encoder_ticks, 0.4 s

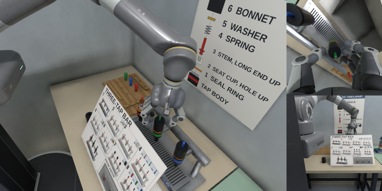R joints -10 59 -48 77 -113 -80 7, 669 -190 217, -7 3 -100, -89 46 7, 52, tips 0 -39 176, 30 36 178, 0 37 178, -30 36 178. Torso joints 885. Camera 473 -584 703, 22 73 -65, 97 -24 6
1929,2723,1501,2929,761,1143,2124,52,0,-39,176,30,36,178,0,37,178,-30,36,178,885

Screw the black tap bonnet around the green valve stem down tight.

1921,2702,1532,2947,682,1202,1621,52,0,-39,176,30,36,178,0,37,178,-30,36,177,885
